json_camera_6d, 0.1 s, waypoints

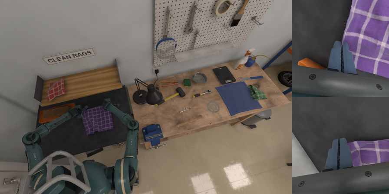R -347 71 1310, -14 3 99, 20 98 0, 2. L -586 128 1292, -3 1 100, 26 97 0, 2. Base. Camera 1218, -4 -47 -88
{"right": {"position": [-0.347, 0.071, 1.310], "rotation": [0.969, -0.199, 0.147, 0.201, 0.980, -0.002], "gripper": 0.002}, "left": {"position": [-0.586, 0.128, 1.292], "rotation": [0.965, -0.261, 0.028, 0.261, 0.965, 0.002], "gripper": 0.002}, "base": [0.000, 0.000, 0.000]}

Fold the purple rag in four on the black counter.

{"right": {"position": [-0.348, 0.069, 1.318], "rotation": [0.969, -0.201, 0.144, 0.203, 0.979, 0.004], "gripper": 0.024}, "left": {"position": [-0.588, 0.125, 1.299], "rotation": [0.965, -0.261, 0.028, 0.261, 0.965, 0.004], "gripper": 0.024}, "base": [0.000, 0.000, 0.000]}
